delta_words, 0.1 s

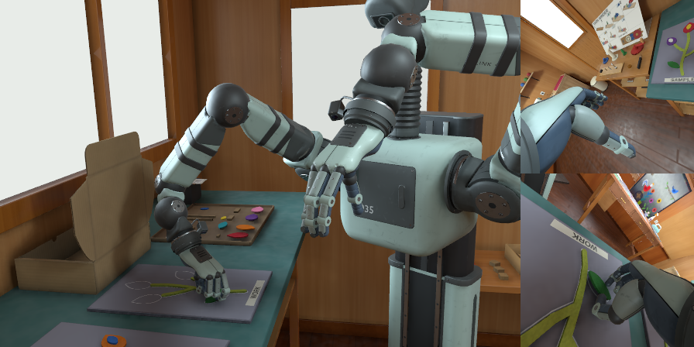R -115 465 930, 1 100 -2, 76 -2 -65, 10, tips 14 23 90, 15 54 92, 6 37 56, -8 35 51. L 88 183 584, 0 100 0, 72 0 69, 81, tips 13 10 103, 18 -89 104, 3 -89 105, -11 -90 102. Base. Camera 475, -1 21 98, 100 3 0

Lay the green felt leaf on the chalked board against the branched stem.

R up 2 open 1t500500500i500501500m500500500r500500500 L right 0 tipaway 0 B500500500
